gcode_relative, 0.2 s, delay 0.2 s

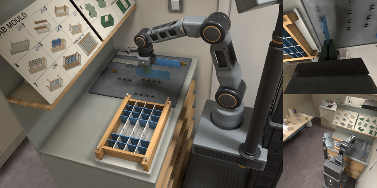R 473 -49 153, 0 -1 -100, 4 -100 1, 2. Base. Camera 18 934 968, 34 -66 -67, -92 -37 -10

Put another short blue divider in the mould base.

G91 G1 X-3.5 Y47.0 Z1.4 A0.0 B0.0 C0.0 S0.3
